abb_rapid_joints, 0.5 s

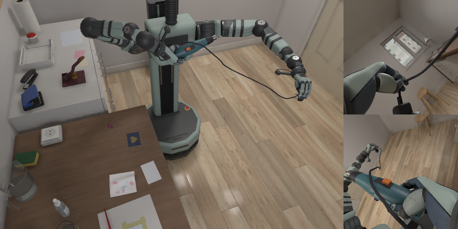R joints 152 49 56 108 23 -59 44, 378 -61 398, -56 78 -29, 67 22 -71, 38, tips 14 12 104, 19 65 105, 7 61 106, -10 61 102. L joints 109 69 59 72 -7 -18 -78, 670 428 240, 67 -27 -69, -67 19 -72, 0, tips 12 -46 100, 18 -37 103, 4 -31 99, -10 -38 103. Torso joints 622. Camera 1254 -400 1025, -64 21 -74, 32 95 0
T_ROB_R: MoveAbsJ [152.0,48.8,56.5,108.1,22.6,-58.9,43.7], vmax, fine, tool0;
T_ROB_R: g_MoveTo 37.8;
T_ROB_R: Set_thumb [13.7,12.4,104.1];
T_ROB_R: Set_index [18.5,64.7,105.3];
T_ROB_R: Set_middle [6.8,60.9,106.1];
T_ROB_R: Set_ring [-9.6,61.1,101.9];
T_ROB_L: MoveAbsJ [109.2,68.8,58.6,71.9,-7.1,-17.9,-77.9], vmax, fine, tool0;
T_ROB_L: g_MoveTo 0.0;
T_ROB_L: Set_thumb [11.6,-45.8,99.5];
T_ROB_L: Set_index [17.6,-37.5,103.4];
T_ROB_L: Set_middle [4.4,-31.3,99.1];
T_ROB_L: Set_ring [-10.5,-38.2,102.6];
Set_torso [621.8];

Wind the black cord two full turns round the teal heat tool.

T_ROB_R: MoveAbsJ [145.7,36.9,63.7,87.5,17.7,-49.1,55.1], vmax, fine, tool0;
T_ROB_R: g_MoveTo 23.1;
T_ROB_R: Set_thumb [21.9,72.7,63.9];
T_ROB_R: Set_index [16.8,24.8,87.3];
T_ROB_R: Set_middle [4.4,36.2,95.6];
T_ROB_R: Set_ring [-9.5,52.9,100.0];
T_ROB_L: MoveAbsJ [107.3,83.9,55.0,94.9,-7.3,-16.6,-85.7], vmax, fine, tool0;
T_ROB_L: Set_thumb [23.6,-83.0,60.0];
T_ROB_L: Set_index [13.8,-8.4,81.3];
T_ROB_L: Set_middle [5.1,-25.1,94.9];
T_ROB_L: Set_ring [-10.5,-38.0,102.5];
Set_torso [622.7];
